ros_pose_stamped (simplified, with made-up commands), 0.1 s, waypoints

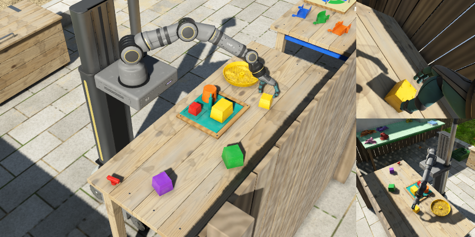R 562 383 73, 0 0 -100, 98 22 0, 58, tips 13 4 105, 18 75 105, 4 74 105. Base. Camera 1181 -1033 1335, -46 56 -69, 78 63 -2
pose: {position: {x: 0.5623, y: 0.3834, z: 0.0734}, orientation: {x: 0.625, y: 0.781, z: -0.002, w: 0.001}}
gripper: {position: 0.0577}
thumb: {thumb_x: 0.0127, thumb_y: 0.0041, thumb_z: 0.1047}
index: {index_x: 0.0180, index_y: 0.0746, index_z: 0.1054}
middle: {middle_x: 0.0038, middle_y: 0.0742, middle_z: 0.1052}
base: {forward: 0.0000, left: 0.0000, turn_left: 0.000}

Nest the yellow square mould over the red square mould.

pose: {position: {x: 0.5618, y: 0.3833, z: 0.0474}, orientation: {x: 0.622, y: 0.783, z: -0.001, w: 0.001}}
gripper: {position: 0.0461}
thumb: {thumb_x: 0.0127, thumb_y: 0.0121, thumb_z: 0.1047}
index: {index_x: 0.0180, index_y: 0.0666, index_z: 0.1054}
middle: {middle_x: 0.0038, middle_y: 0.0662, middle_z: 0.1052}
base: {forward: 0.0000, left: -0.0008, turn_left: 0.000}
